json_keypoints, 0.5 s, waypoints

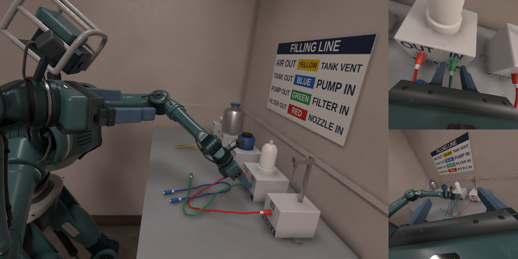R 300 -363 405, 80 60 -7, 59 -80 -8, 110. L 695 -26 63, 73 -1 -69, -1 -100 1, 34. Base. Camera 354 -797 495, 15 95 -29, 99 -13 10
{"right": {"points": [204.6, -435.4, 413.1, 261.7, -311.4, 409.9, 339.0, -415.5, 399.5]}, "left": {"points": [607.7, -25.0, 145.9, 694.7, -53.2, 63.6, 695.0, 1.1, 63.2]}, "base": [0.0, 0.0, 0.000]}

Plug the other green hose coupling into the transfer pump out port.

{"left": {"points": [572.8, -36.5, 180.5, 663.0, -33.2, 96.8, 644.2, 17.7, 96.2]}}
